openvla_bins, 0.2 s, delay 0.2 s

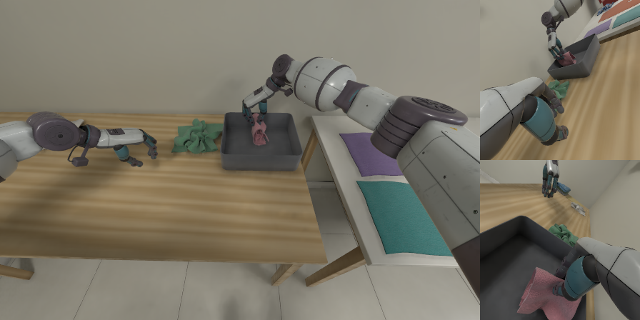R 64 -177 833, 2 66 76, -100 0 3, 6, tips 20 37 155, 29 62 155, 7 64 156. L -345 -6 656, 6 56 83, -70 61 -37, 30, tips 21 -33 153, 30 -83 155, 6 -83 154. Base. Head 0 49. Camera 1395, 0 -66 -75

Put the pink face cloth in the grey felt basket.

118 133 134 130 121 133 0 128 128 128 128 128 128 128 128 128 128 128 128 128 128 128 65 128 128 128 128 128 128 128 128 128 128 128 128 128 128
